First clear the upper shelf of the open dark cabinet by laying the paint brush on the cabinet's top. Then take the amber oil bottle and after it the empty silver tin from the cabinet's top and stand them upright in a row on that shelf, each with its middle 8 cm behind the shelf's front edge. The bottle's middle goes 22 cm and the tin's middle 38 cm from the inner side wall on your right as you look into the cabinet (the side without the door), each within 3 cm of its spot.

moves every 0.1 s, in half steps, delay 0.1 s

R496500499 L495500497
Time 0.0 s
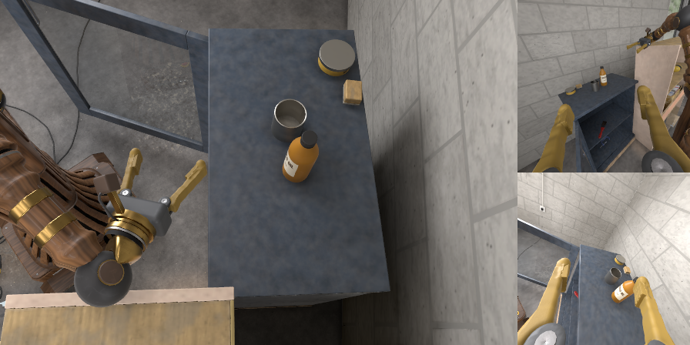C570 R473663309528531591595481477100e398630305 L386662436581512443444486418100e264671470

R498498499
R504502505
R516506518496502501500e523510523
R529514536494504502500e525510528
R540520555492506502500e524510535
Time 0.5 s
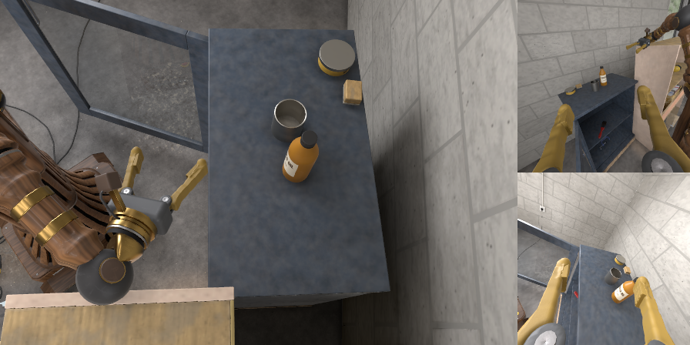C570 R474663311529532590595481477100e398630305 L386662436581512443444486418100e264671470

R552528575488508501500e526510542
R562536595486510502500e527512551
R568542616484510502500e529514558
R569550636484512502500e530518564
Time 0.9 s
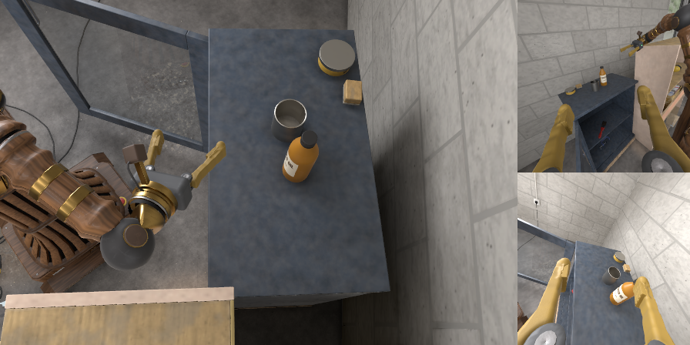C570 R483667322531537587595481474100e399630309 L386662436581512443444486418100e264671470

R568556655484514502500e530520571
R561564672484516502500e530524577
R550570687484518500500e529526581
R535576700484520500500e528530586
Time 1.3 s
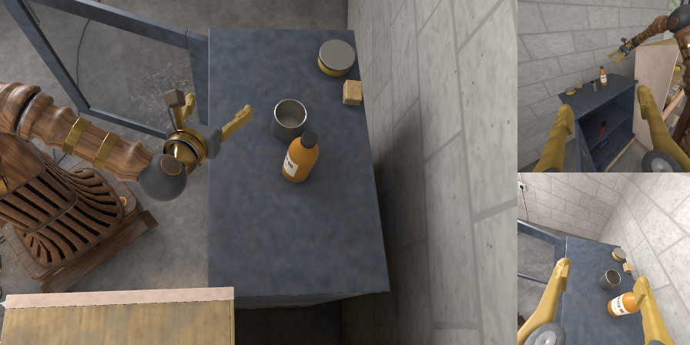C570 R494676346536546581593480470100e400631318 L386662436581512443444486418100e264671470

R517580709485522500500e527532588
R495586713487522499500e525538591
R474588713490524501500e524542593
R455592702492526502500e524546593
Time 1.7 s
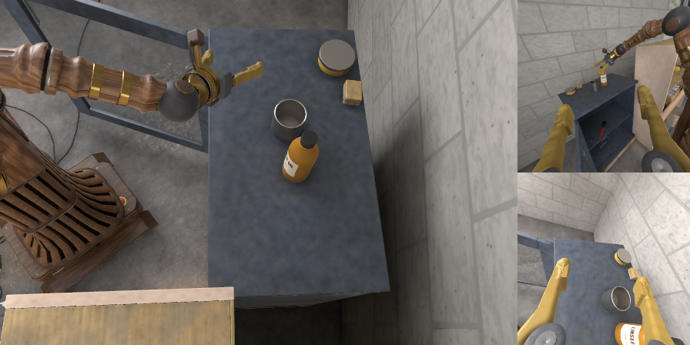C570 R499689379544553573590478462100e400633329 L386662436581512443444486418100e264671470

R441590683495530505500e521548592
R432592652501538510500e519550590
R429596617504546515500e518552588
R432596583507554519500e529554573
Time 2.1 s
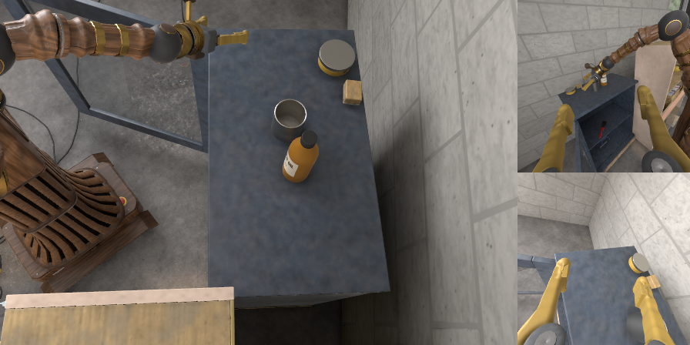C570 R492704410553557562583478449100e399637339 L386662436581512443444486418100e264671470

R440592552510562522500e530556569
R444590522511566524500e525556566
R439592498509566525500e531552552
R441586483507564525500e545550535
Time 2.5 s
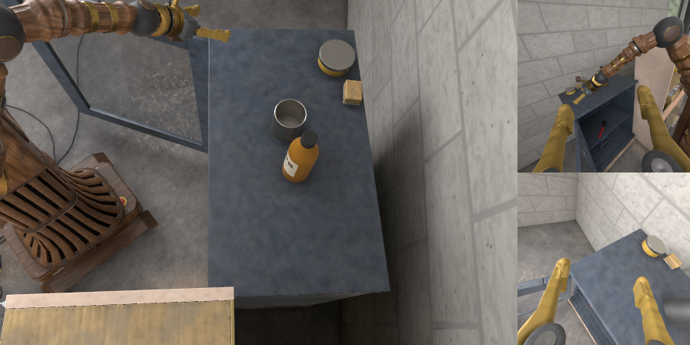C570 R484718422564562546564490424100e398642350 L386662436581512443444486418100e264671470

R447578473505560524500e547548528
R448568471502552522500e547546526
R453556472501544518500e544544523
R458540476500534515500
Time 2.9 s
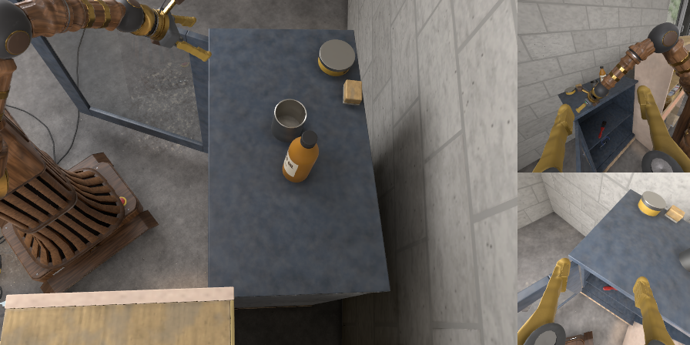C570 R476731419567570524535499406100e399645354 L386662436581512443444486418100e264671470

R469528479499524511500
R480516487
hold
hold
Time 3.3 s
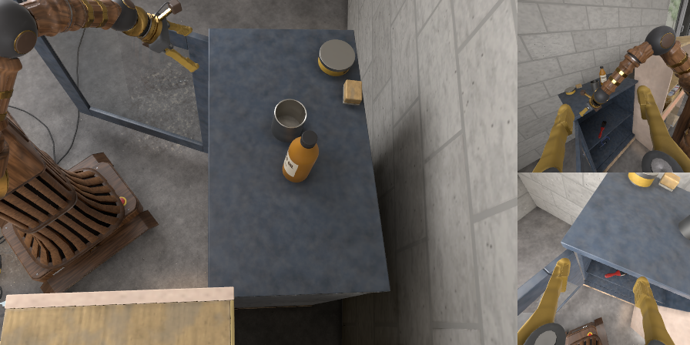C570 R471737416565574513519501402100e400647355 L386662436581512443444486418100e264671470

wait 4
R495496497
R495496495
hold
hold
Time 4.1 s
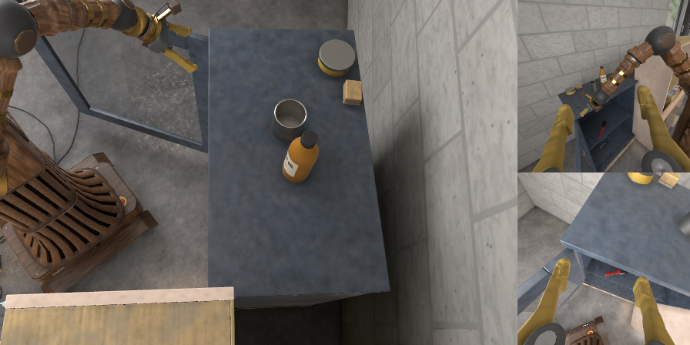C570 R470737416565575513519500402100e400647355 L386662436581512443444486418100e264671470

hold
hold
R496502499 L497502497
R496510499e532540512 L497508497e529508508
R496520499e532550510 L497518497e529518508
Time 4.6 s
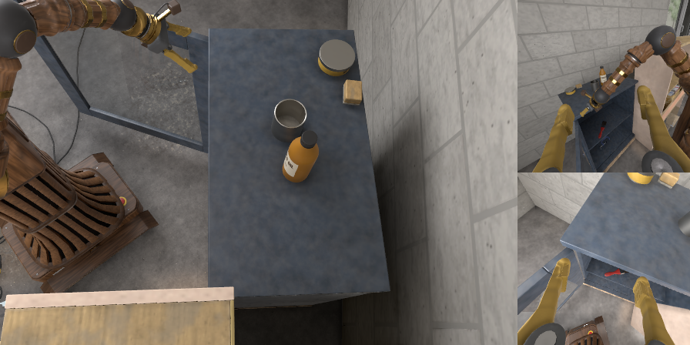C570 R470737416565575513519501402100e400647355 L386662436581512443444486418100e264671470

R495530497e530562510 L495528497e527530507
R495538497e530570510 L495538497e527540507
R495548497e528578513 L495548497e527548509
R495558497e529584515 L495558497e527554509
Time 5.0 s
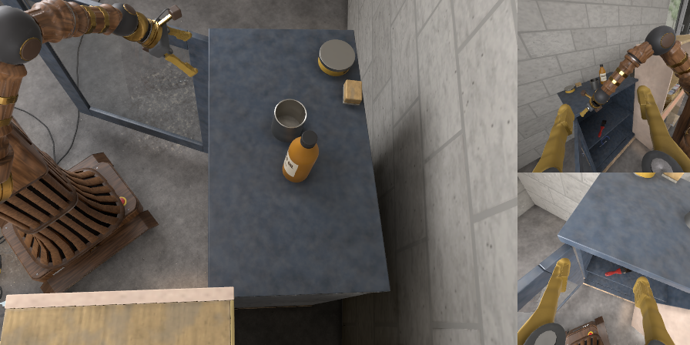C570 R470742416565575513519500402100e400651355 L386668436581512443444486418100e264676470

R498566499e528590519 L497566497e526558511
R498562499e528588517 L498562499e527556509
R498560499e527586515 L496560499e527556509
R495556497e528584513 L496554499e527554507
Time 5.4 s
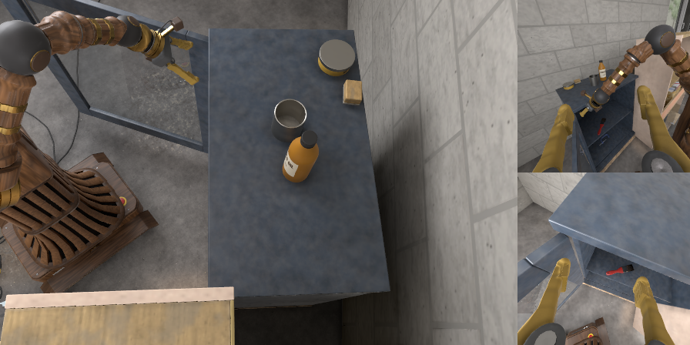C570 R470753416565575513519500402100e400661356 L386678436581512443444486418100e264685471

R495556497e528584511 L495554497e527554507
R495556497e528584511 L497554497e527554507
R495556497e528584511 L497556497e527554507
R497554497e528584511 L497554497e527554507
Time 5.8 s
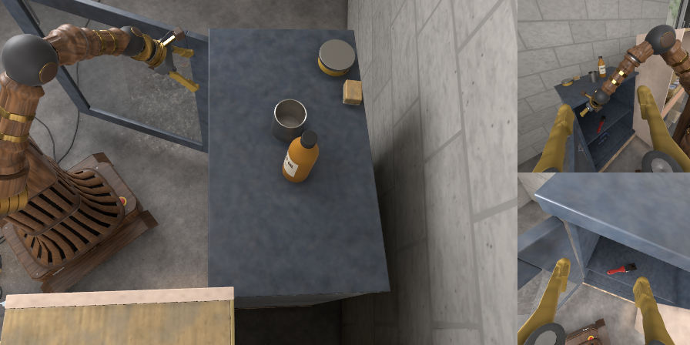C570 R470762416565575513519500402100e400670356 L386687436581512443444486418100e264694471

R498554499e528584511 L495554497e525554508
R498552499e527582509 L495552497e525554508
R496554499e528584511 L496554499e525554508
R495554497e527582509 L498554499e525554508
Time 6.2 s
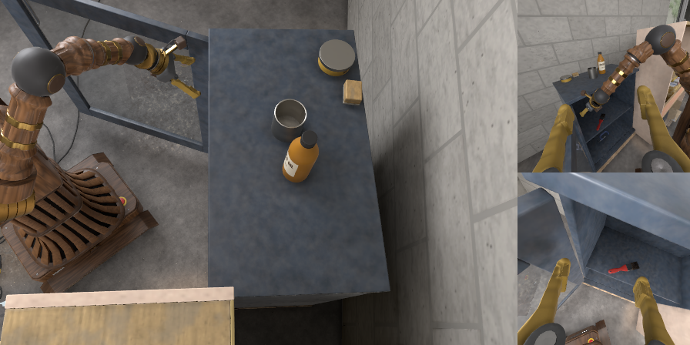C570 R470771416565575513519500402100e400679356 L386696436581512443444486418100e265703471

R495556497e528584511 L498556499e525556508
R497554497e527582509 L497554497e525554508
R497556497e528584511 L497556497e525556508
R498554499e528582511 L495554497e525554508
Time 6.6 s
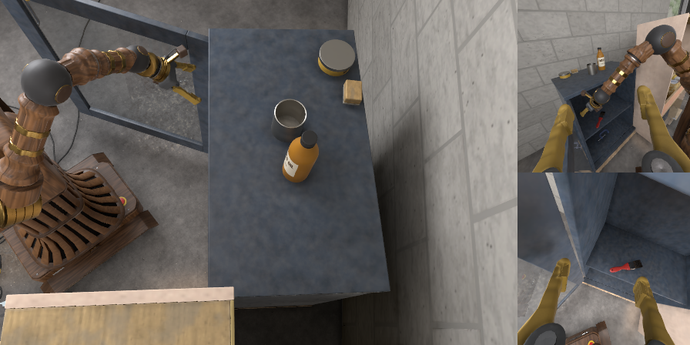C570 R470781416565575513519500402100e400689356 L386706436581512443444486418100e265713471

R498552499e526580511 L495552497e525552508
R498552499e526580511 L495552497e523552508
R495552497e525578509 L497550497e525552508
R495554497e525580509 L498552499e525552508
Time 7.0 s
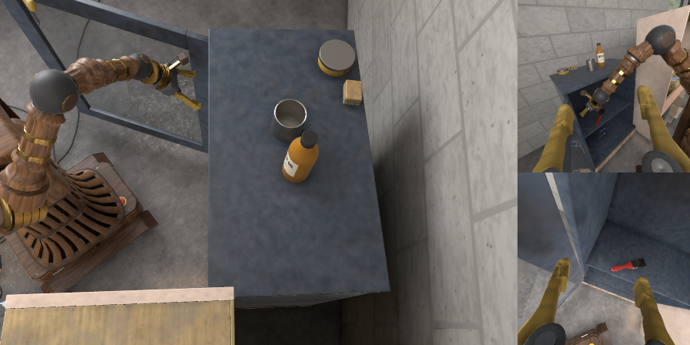C570 R470789416565575513519500402100e401698356 L386715436581512443444486418100e265722471

R495552497e525580509 L498552499e524552506
R498554499e525582509 L497554497e522554506
R498556499e524582510 L495556497e522556506
R498556499e525582509 L497556497e523556508
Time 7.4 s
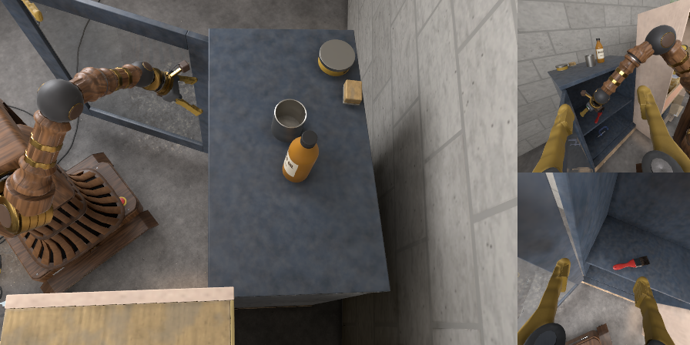C570 R470798416565575513519500402100e401707356 L386724436581512443444486418100e265731471

R497556497e524580512 L498556499e523556508
R497554497e524578510 L498552499e523554508
R497552497e524578510 L496550499e522552506
R498550499e523578508 L495548497e522552506
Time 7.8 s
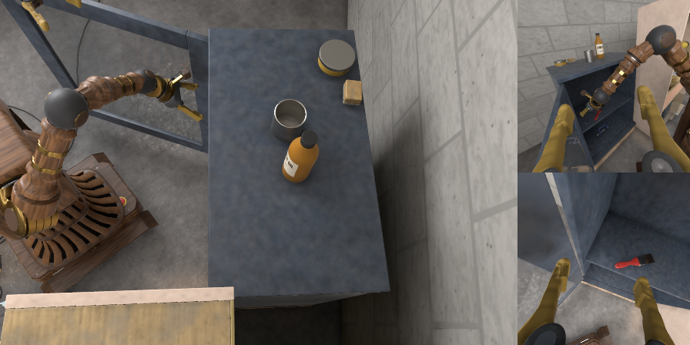C570 R470808416565575513519501402100e401716356 L386733436581512443444486418100e265740471

R498544499e524576506 L497544497e522550504
R498536499e524570504 L497538497e524544504
R497528497e524558504 L498528499e522534504
R495518497e525546508 L498518499
